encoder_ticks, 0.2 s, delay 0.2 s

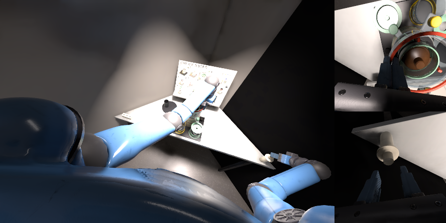R joints 53 22 74 22 -80 -54, 479 -607 944, 47 0 -88, 1 100 0, 42. L joints -27 48 57 4 -105 8, 619 -73 1072, -3 -7 -100, 35 94 -7, 5. Torso joints 801. Base. Camera 97 23 1715, 53 18 -83, 32 -95 0
2652,2299,2894,2302,1143,1439,42,1744,2592,2699,2096,859,2134,5,801,0,0,2048

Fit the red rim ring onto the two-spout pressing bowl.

2650,2300,2892,2301,1145,1441,42,1744,2591,2700,2096,858,2134,0,801,0,0,2048
